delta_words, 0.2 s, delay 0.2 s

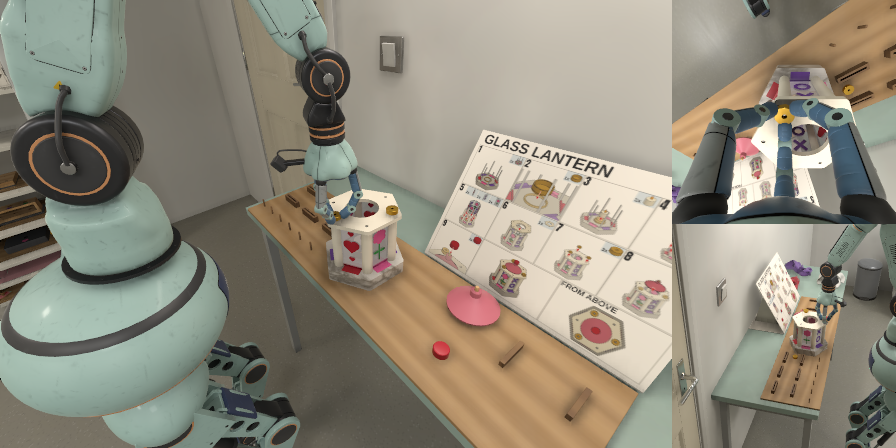R -28 340 516, 0 100 0, 43 0 90, 18, tips 0 -17 146, 16 7 146, -14 9 146. Base. Camera 513, -4 58 81, 100 7 0

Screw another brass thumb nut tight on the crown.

R up 1 cw 55 close 14t500517491i476490485m522485485
